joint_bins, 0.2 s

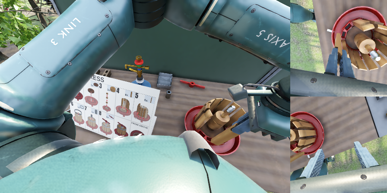R joints 136 93 -108 127 -83 102 34, 338 -391 312, 27 0 -96, 0 -100 0, 66. L joints 118 -18 -103 81 -60 75 -4, 318 -177 240, 1 0 -100, 99 -11 1, 7. Torso joints 392. Base. Head 22 50. Camera 101 28 535, 59 24 -77, 37 -93 0

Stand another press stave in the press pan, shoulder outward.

128 128 128 128 128 128 128 154 120 126 120 124 123 122 126 0 128 128 128 128 128 128
